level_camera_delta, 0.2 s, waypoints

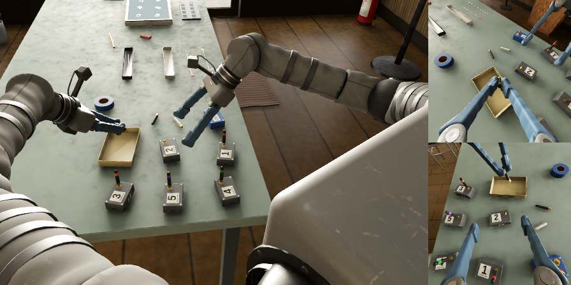R -61 589 729, -61 78 -15, -26 -1 97, 102. L -236 586 719, 47 70 54, 72 5 -69, 6. Camera 677, 2 66 75, 100 -3 0

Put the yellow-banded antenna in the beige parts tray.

R529468507500499500500 L492541506504497494494
